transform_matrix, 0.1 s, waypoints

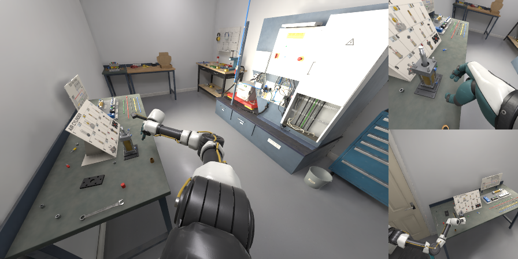R 493 -622 1008, 36 25 -90, 55 -83 0, 41, tips 15 20 124, 23 77 125, 6 76 125, -10 40 66, -22 39 60. Base. Head -74 35. Camera 21 -92 1510, 21 -79 -58, -96 -27 1
matrix: 0.748 0.554 0.365 0.493 0.497 -0.832 0.247 -0.622 0.440 -0.003 -0.898 1.008; gripper: 0.041; thumb: 0.015 0.020 0.124; index: 0.023 0.077 0.125; middle: 0.006 0.076 0.125; ring: -0.010 0.040 0.066; little: -0.022 0.039 0.060
base: 0.000 0.000 0.000
head: -1.300 0.608

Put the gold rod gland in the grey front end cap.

matrix: 0.854 0.506 0.124 0.442 0.501 -0.863 0.073 -0.585 0.144 0.000 -0.990 0.958; gripper: 0.031; thumb: 0.015 0.023 0.123; index: 0.023 0.071 0.125; middle: 0.006 0.071 0.125; ring: -0.010 0.041 0.066; little: -0.021 0.039 0.059
head: -1.282 0.614
